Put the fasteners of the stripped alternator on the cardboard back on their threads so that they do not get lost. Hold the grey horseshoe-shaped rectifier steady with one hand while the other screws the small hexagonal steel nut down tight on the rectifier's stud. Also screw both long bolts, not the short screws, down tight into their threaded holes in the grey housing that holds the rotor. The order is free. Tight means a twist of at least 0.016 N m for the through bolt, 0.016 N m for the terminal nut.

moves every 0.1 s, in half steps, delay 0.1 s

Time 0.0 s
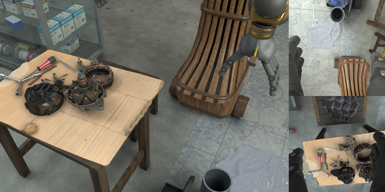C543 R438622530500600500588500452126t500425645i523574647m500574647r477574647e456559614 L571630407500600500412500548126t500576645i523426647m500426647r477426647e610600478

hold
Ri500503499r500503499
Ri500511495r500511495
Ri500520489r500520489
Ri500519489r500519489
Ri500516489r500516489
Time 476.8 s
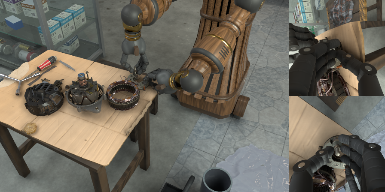C543 R486673478500600500597500526010t500486645i523511647m500514647r477513646e526624553 L503679463445554564534584458000t500507644i523496646m500493647r477492648e585602478

Rt500499500i500495500r500496500
Ri500495500r500496500
Ri500497500r500496500
Rt500501500i500499500r500501500
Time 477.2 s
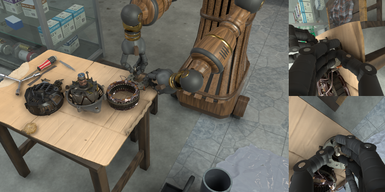C543 R486673478500600500597500526012t500486645i523506647m500515647r477508646e526624553 L503679463445554564534584458000t500507644i523496646m500493647r477492648e585602478

Rt500504499i500499499m500498500r500500499
Rt500507497i500497498m500497499r500499499
Rt500509496i500497498m500496498r500497499
R500500500500512500500t500507497m500495498
R502498501500550500500i500498499m500494498
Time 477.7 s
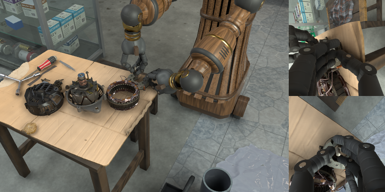C543 R486673478500600500597500526009t500489644i523502645m500515647r477506645e526624553 L503679463445554564534584458000t500507644i523496646m500493647r477492648e585602478

R502498501500584500500
R500500500500596500500i500499500r500499500
R499500502500598500500
R501498503500598500500
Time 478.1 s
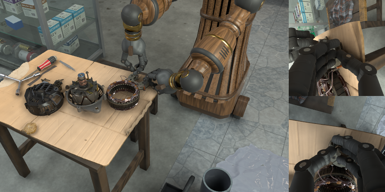C543 R486674478500600500596500472008t500489644i523501644m500515646r477505645e527624553 L503679463445554564534584458000t500507644i523496646m500493647r477492648e585602478

R502498501500598500500
R503500499500598500500m500493498
R503500499500598500500
R500498500500598500500
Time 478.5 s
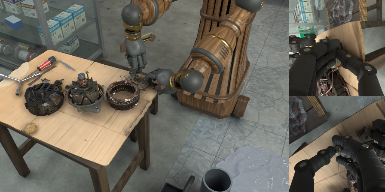C543 R486673479500600500551500414008t500489644i523501645m500515646r477504645e527624553 L503679463445554564534584458000t500507644i523496646m500493647r477492647e586602478

R500498500500598500500
R501500498500598500500
R503500499500598500500
R501498498500598500500
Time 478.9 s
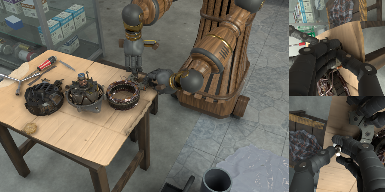C543 R486674479500600500478500402008t500489644i523500645m500515647r477504645e527624553 L503679463445554564534584458000t500507644i523496646m500493647r477492647e586602478

R501500498500600500500
R501500498500600500500
R501500498500598500500
R501500498499598502500
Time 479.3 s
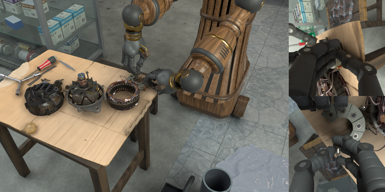C543 R487674478500600500417500445008t500489644i523500645m500515647r477504645e527624553 L503679463445554564534584458000t500507644i523496646m500493647r477492647e586602478

R499500497499598502500
R498500499498598499500
R498498499498598499500t500505498
R498500499500598500500
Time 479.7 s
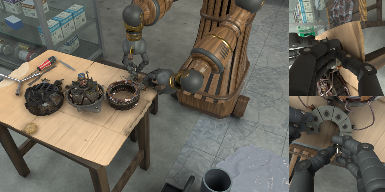C543 R487674478500600500401500517008t500489644i523500645m500515647r477504645e528624553 L503679463445554564534584458000t500507644i523496646m500493647r477492647e586602478

R498500499500598500500
R498500499500598500500
R497500501500598500500
R497500501500600500500
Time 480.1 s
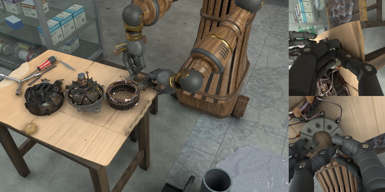C543 R487674478500600499440500580008t500489644i523500645m500515647r477504645e527624553 L503679463445554564534584458000t500507644i523496646m500493647r477492647e586602478

R499500502500600500500
R499500502501598498500
R499500502501572498500
R500498500500530500500
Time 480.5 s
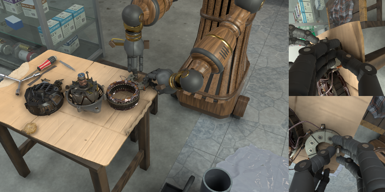C543 R486674478500600500512500599008t500489644i523500645m500515647r477504645e527624553 L503679463445554564534584458000t500507644i523496646m500493647r477492648e585602478

R500498500500506500500m500493497
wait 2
Rt500502499m500497499
Rt500499500m500500501
Rt500498500i500502500m500502500r500502500
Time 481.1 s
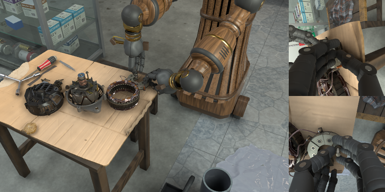C543 R486674478500600500525500597010t500488644i523500645m500516647r477504645e527624553 L503679463445554564534584458000t500507644i523496646m500493647r477492648e585602478

Rt500497500i500504500m500503500r500504500
Rt500496500i500505500m500504499r500505500
R500500500t500493500i500514501m500506500r500511501
Ri500514501m500503500r500511501
Ri500511501m500499500
